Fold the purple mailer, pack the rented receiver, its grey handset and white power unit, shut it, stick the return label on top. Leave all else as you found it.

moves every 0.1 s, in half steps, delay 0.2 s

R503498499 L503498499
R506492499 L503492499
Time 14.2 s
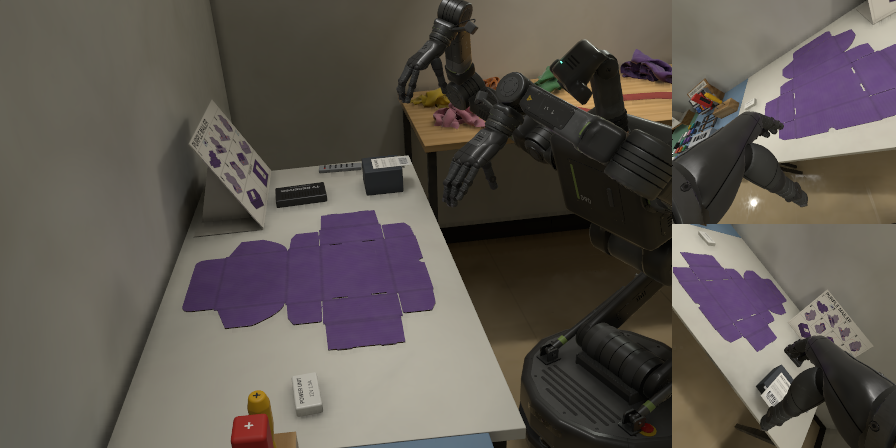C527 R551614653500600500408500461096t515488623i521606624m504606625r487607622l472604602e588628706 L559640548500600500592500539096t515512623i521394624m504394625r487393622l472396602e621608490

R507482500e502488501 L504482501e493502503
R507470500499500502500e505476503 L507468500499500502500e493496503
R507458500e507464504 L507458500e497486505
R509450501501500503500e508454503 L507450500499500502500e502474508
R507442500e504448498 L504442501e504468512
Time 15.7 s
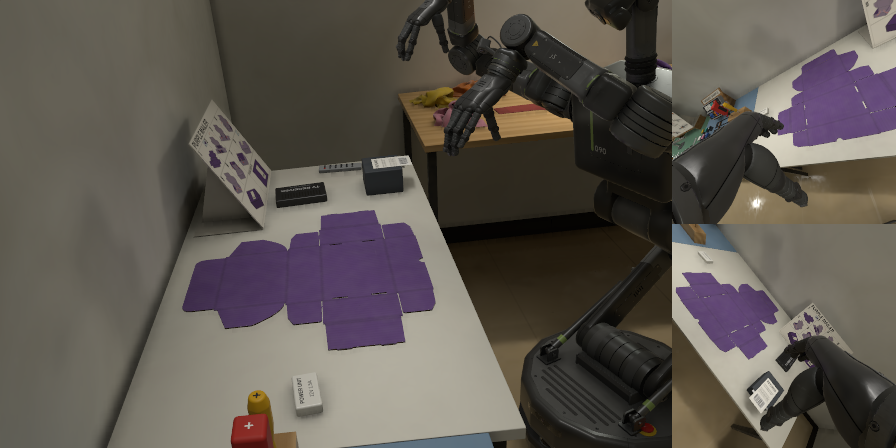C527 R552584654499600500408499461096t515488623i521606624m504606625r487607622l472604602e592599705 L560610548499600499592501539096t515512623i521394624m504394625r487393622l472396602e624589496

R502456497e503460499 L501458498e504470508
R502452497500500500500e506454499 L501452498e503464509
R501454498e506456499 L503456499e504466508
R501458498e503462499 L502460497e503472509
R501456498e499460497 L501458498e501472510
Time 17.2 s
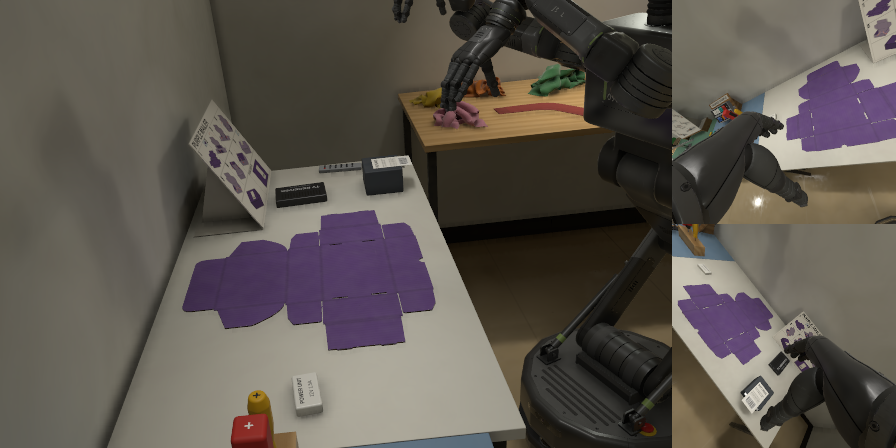C527 R551562653500600500408500461096t515488623i521606624m504606625r487607622l472604602e592576704 L559588548500600499592500539096t515512623i521394624m504394625r487393622l472396602e625575501

hold
B506503493
B517509480
B529516465
R492500487 B540522452
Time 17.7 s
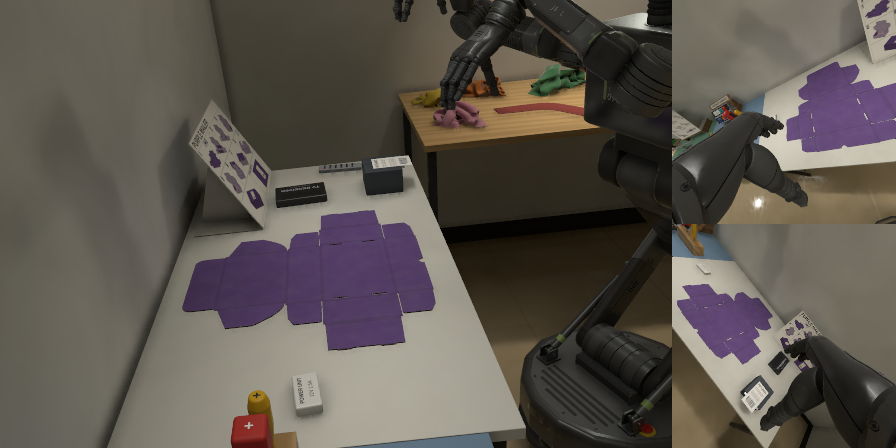C527 R551562654500600500408500462096t515488623i521606624m504606625r487607622l472604602e592576703 L558588549500600499593500538096t515512623i521394624m504394625r487393622l472396602e624575501

B549526443
B555528437
B556527435
B553526437
B547524443
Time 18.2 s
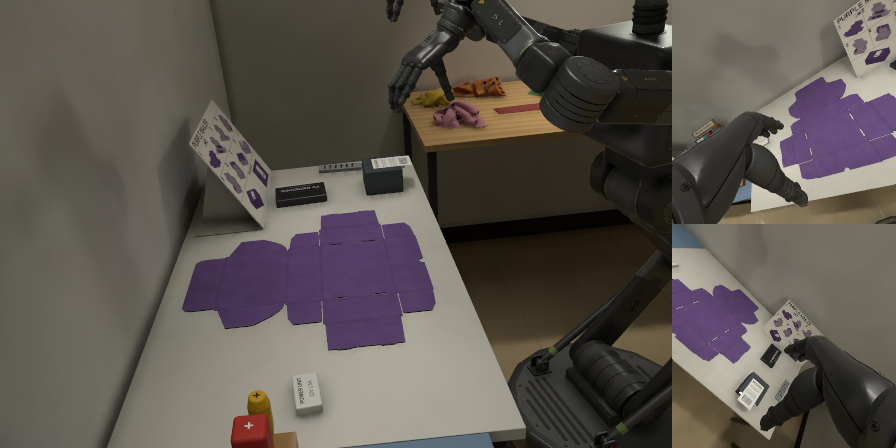C527 R545562655500600501402500481096t515488623i521606624m504606625r487607622l472604602e596576698 L532588551500600500598500519096t515512623i521394624m504394625r487393622l472396602e591575493

B538520454
B527514468
B514508483
hold
hold
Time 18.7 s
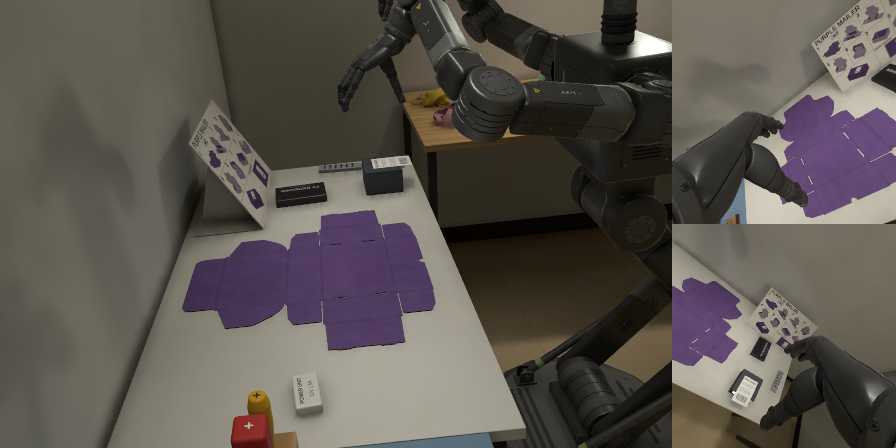C527 R541562660500600500400500497096t515488623i521606624m504606625r487607622l472604602e600577693 L510588559500600499600500502096t515512623i521394624m504394625r487393622l472396602e556575492

hold
hold
hold
hold
hold
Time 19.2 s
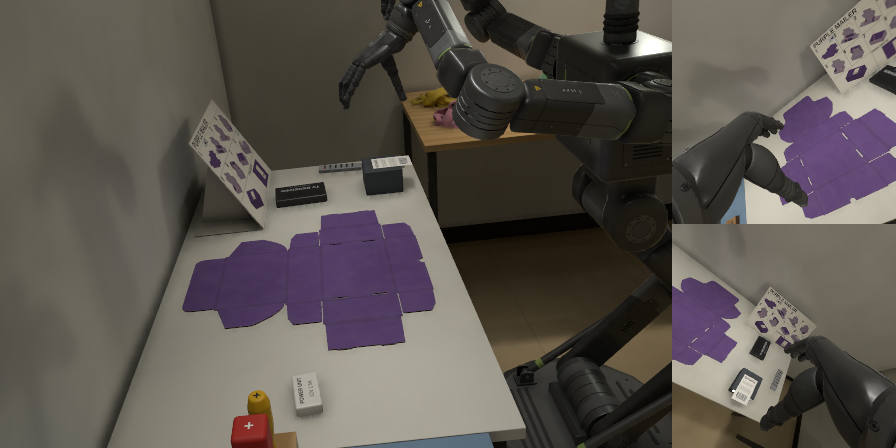C527 R542562661500600500400500498096t515488623i521606624m504606625r487607622l472604602e599576692 L511588560500600499600500502096t515512623i521394624m504394625r487393622l472396602e554575492

hold
L506496499
R502498497
R497502491498498499500
R490508479492496497500
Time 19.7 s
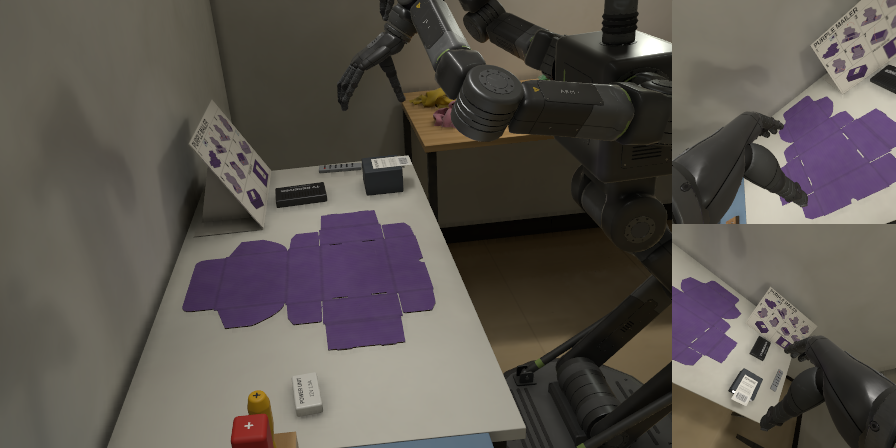C527 R542562661500600500400500498096t515488623i521606624m504606625r487607622l472604602e599576692 L511588560500600499600500502096t515512623i521394624m504394625r487393622l472396602e554575492

R485514468487496494500
R479520457481494492500e494504498
R474528446476494489500e492504497
R471534435468494486500e494506498
R470540422460494480500e486512495
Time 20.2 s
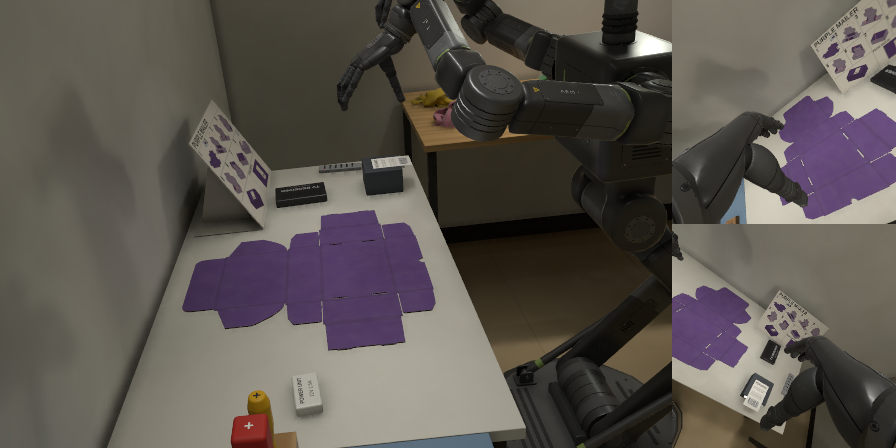C527 R538567653506599488400505493096t515488623i521606624m504606625r487607622l472604602e597577692 L511588560500600499600500502096t515512623i521394624m504394625r487393622l472396602e554575492

R468542411452496475500e484512494
R469544402445500470500e484514494
R470542398440504464500e484516494
R471540396434510455500e478524493
R466536397429518448500e478528490
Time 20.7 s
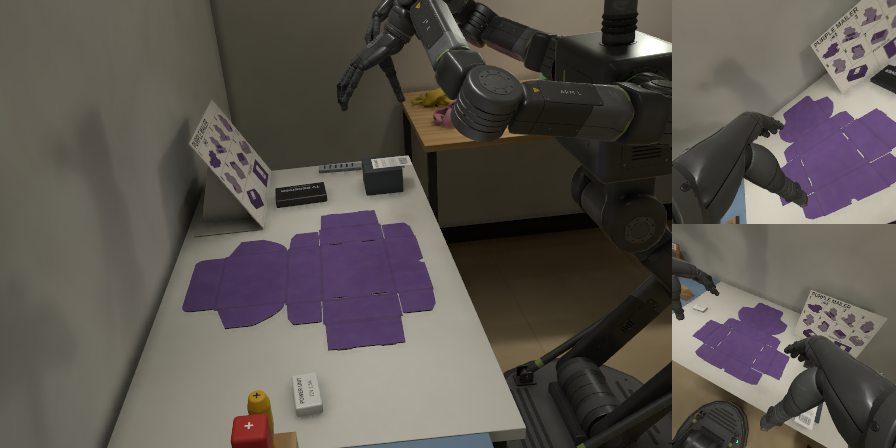C527 R531576632525586456403521486096t515488623i521606624m504606625r487607622l472604602e594579690 L511588560500600499600500502096t515512623i521394624m504394625r487393622l472396602e554575492

R459536400424526437500e477528492
R448534409423534429500e481530492
R435534425421542420500e478532490
R418536440421550410500e481534489
R399544461419558402500e477536487
